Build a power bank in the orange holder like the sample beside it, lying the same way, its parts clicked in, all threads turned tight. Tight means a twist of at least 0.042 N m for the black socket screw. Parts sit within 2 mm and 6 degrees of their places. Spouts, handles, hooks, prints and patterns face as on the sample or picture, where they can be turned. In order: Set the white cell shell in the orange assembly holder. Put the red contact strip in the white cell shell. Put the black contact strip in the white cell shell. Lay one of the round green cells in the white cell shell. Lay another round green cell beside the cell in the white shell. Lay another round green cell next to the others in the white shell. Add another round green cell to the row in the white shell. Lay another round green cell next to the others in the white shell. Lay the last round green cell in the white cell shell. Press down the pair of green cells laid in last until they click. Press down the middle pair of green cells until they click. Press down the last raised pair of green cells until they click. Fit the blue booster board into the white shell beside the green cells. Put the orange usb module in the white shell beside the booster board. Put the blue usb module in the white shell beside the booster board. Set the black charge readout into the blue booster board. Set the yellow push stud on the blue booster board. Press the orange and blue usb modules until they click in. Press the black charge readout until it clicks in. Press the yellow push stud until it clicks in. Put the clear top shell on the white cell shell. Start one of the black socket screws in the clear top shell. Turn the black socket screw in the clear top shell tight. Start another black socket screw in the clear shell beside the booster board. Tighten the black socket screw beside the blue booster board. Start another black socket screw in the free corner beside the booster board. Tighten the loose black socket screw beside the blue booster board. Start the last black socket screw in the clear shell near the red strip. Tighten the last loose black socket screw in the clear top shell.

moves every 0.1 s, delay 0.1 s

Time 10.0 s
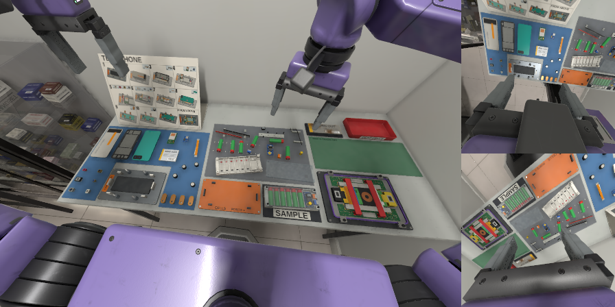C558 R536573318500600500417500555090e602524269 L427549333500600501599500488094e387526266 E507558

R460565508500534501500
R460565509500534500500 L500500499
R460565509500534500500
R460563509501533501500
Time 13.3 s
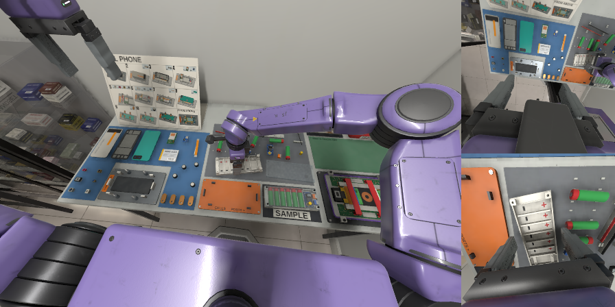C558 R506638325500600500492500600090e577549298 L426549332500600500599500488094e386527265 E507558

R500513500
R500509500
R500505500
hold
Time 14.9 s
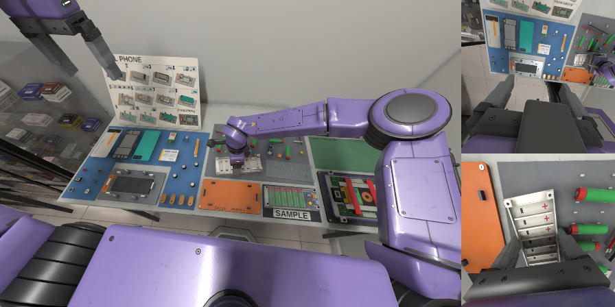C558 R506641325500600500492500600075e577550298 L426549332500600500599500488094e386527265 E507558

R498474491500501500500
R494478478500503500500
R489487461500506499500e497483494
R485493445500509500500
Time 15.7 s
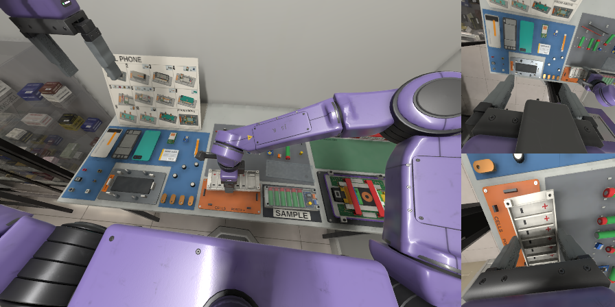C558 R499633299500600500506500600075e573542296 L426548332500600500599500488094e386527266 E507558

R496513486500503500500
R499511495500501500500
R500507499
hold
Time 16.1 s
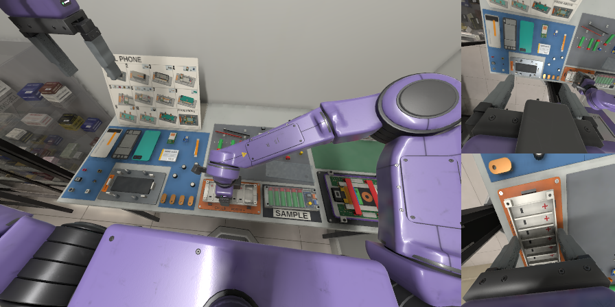C558 R497638294500600500509500600075e571544297 L426548331500600500599500488094e386527265 E507558

R500500500
hold
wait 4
R501501500
R501503500500500501500
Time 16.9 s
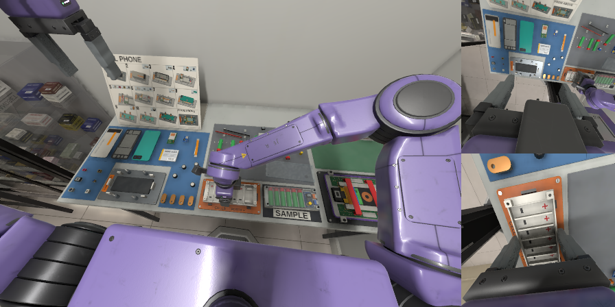C558 R497638294500600500509500600075e571544297 L426548331500600500599500488094e386527265 E507558

R501507500
R500509500
R500508500
R500507500
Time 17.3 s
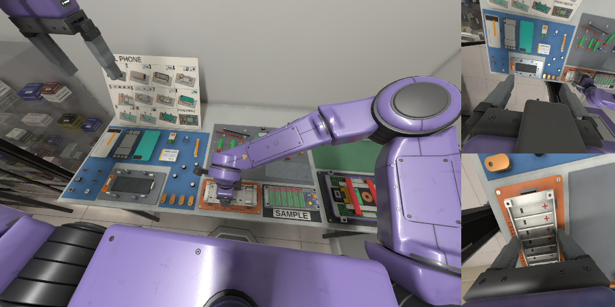C558 R497640294500600500509500600075e571545297 L426548331500600500599500488094e386527265 E507558

hold
R501502500
hold
hold
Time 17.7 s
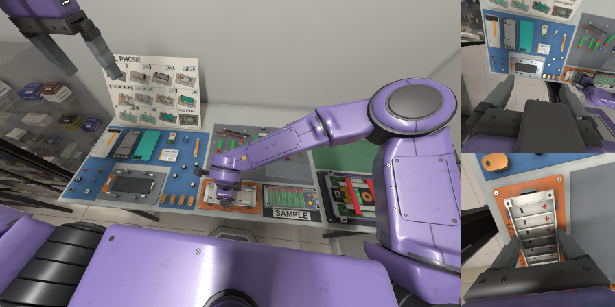C558 R497641294499600500509500600075e571546298 L426548332500600500599500488094e386527266 E507558

R501502500500500500513
hold
hold
hold
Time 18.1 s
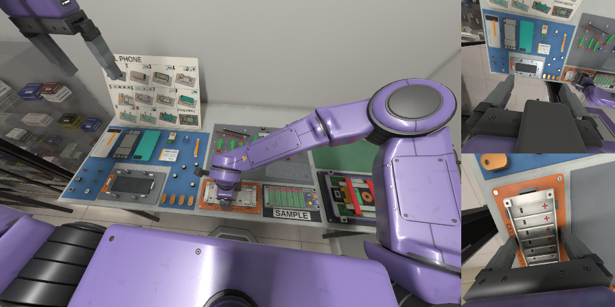C558 R497642294499600500509500600088e571546298 L426548331500600500599500488094e386527265 E507558

R500497500
R500493500
R500487500
R500480500
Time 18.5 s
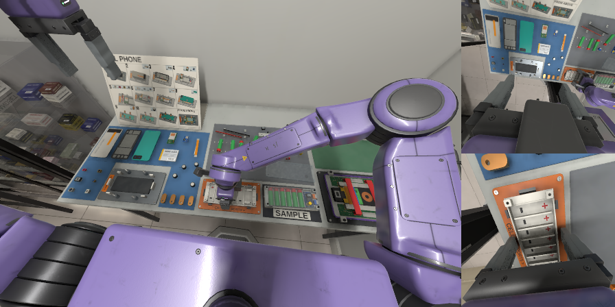C558 R497641294499600500509500600088e572545297 L426548331500600500599500488094e386527265 E507558

R500478500
R500482500
R500488499
hold
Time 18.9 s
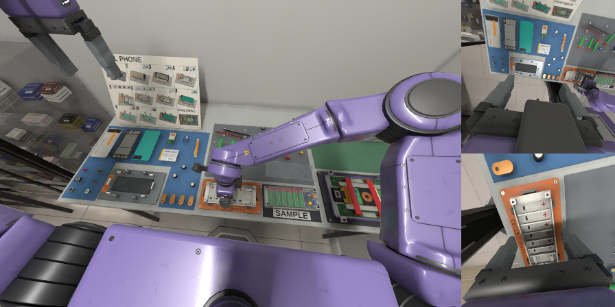C558 R497633294499600500509500600088e574542296 L426548331500600500599500488094e386527266 E507558

R500498500
hold
hold
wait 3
R500500508500501500460
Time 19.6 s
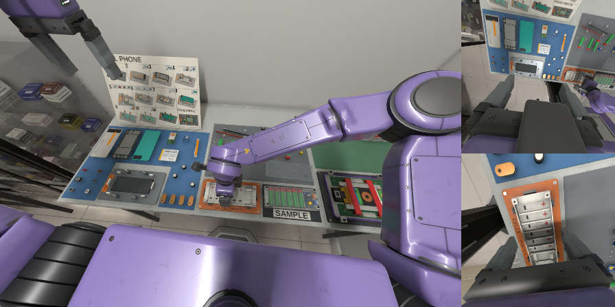C558 R497633294499600500509500600088e574541295 L426548331500600500599500488094e386527265 E507558

R500500518500502500460
R500500537500503500460
R500501552500504499464
R500501565500505499500
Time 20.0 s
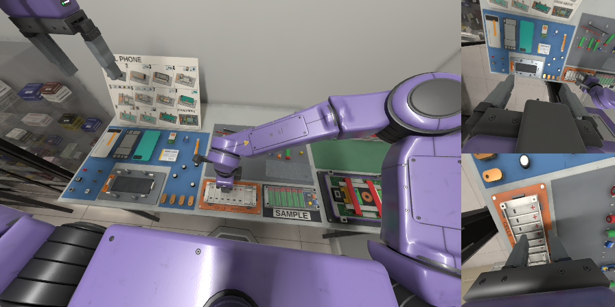C558 R497633305499600500512500599012e574543296 L426548332500600500599500488094e386527266 E507558

R500501570500506500500
R500500572500506500500
R500500572501506500500
R500500572501506500500
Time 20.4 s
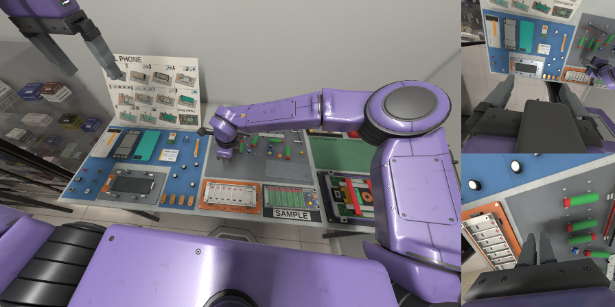C558 R497633327500600499519501598012e571547298 L426548331500600500599500488094e386527265 E507558

R500501572501506500500
R500501570501506500500
R499501566501505500500
R499502552501504500500
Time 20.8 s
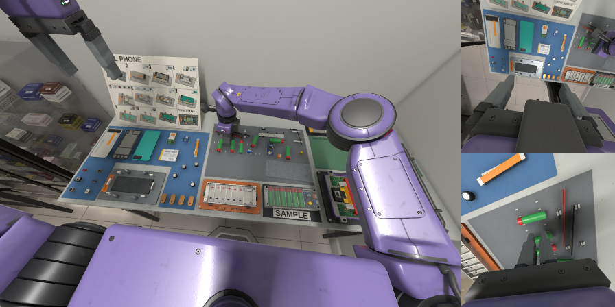C558 R497633356500600499527501596012e557557301 L426548331500600500599500488094e386527265 E507558

R499504536501503500500
R499505518
R500504507
hold
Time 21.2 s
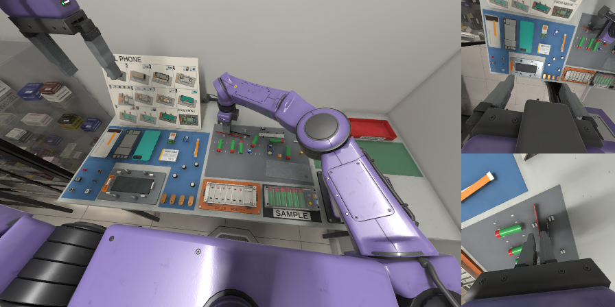C558 R497635365500600499529501596012e549564301 L426548331500600500599500488094e386527265 E507558

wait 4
R500500500
hold
hold
R501503500
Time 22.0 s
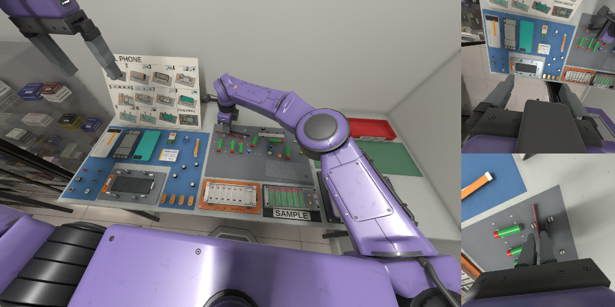C558 R497635365500600500529500596012e549564301 L426548331500600500599500488094e386527265 E507558

R502505500
R503509500
R503511499
R502512499
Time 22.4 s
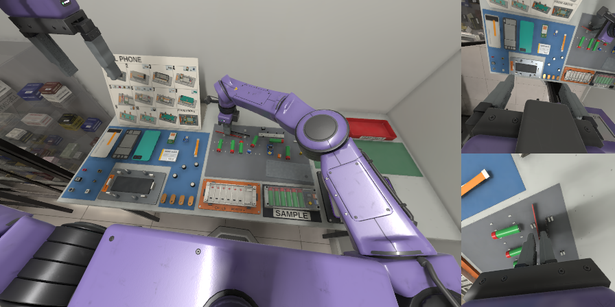C558 R498638365500600500529500596012e549565301 L426548331500600500599500488094e386527265 E507558

R501511499500501500500
R501509500
R500506500
R500503500
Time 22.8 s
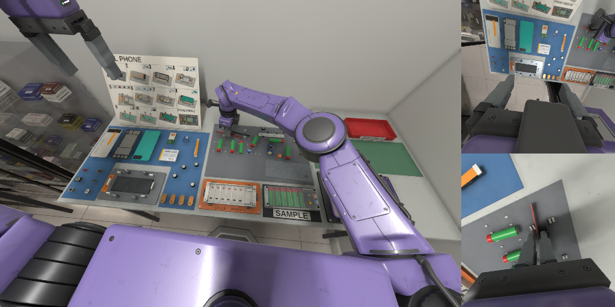C558 R498641365500600500530500595012e549567301 L426548331500600500599500488094e386527265 E507558

hold
hold
hold
R500500500500500500488
hold
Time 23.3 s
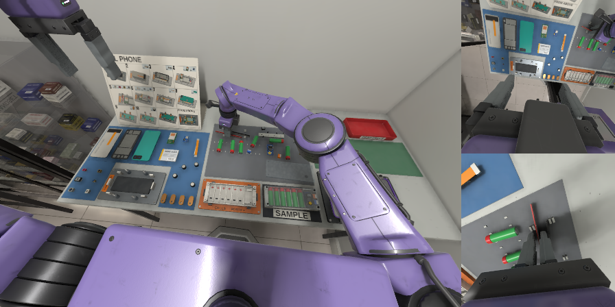C558 R498642365500600500530500595010e549567301 L426548331500600500599500488094e386527265 E507558

hold
hold
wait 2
R500497500
R500493500
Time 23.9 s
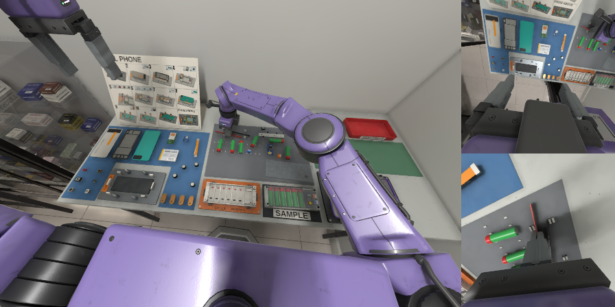C558 R498642365500600500530500595001e549567301 L426548331500600500599500488094e386527265 E507558

R500486500
R500478499
R500475492500499500500
R501478480500498500500
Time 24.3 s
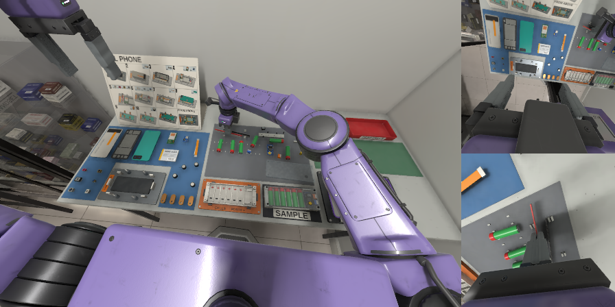C558 R498636365500600500530500595001e551563301 L426548331500600500599500488094e386527265 E507558

R501486463500496500500e530468498
R500493446500495500500
R500497434500494500500
R499499427499493500500
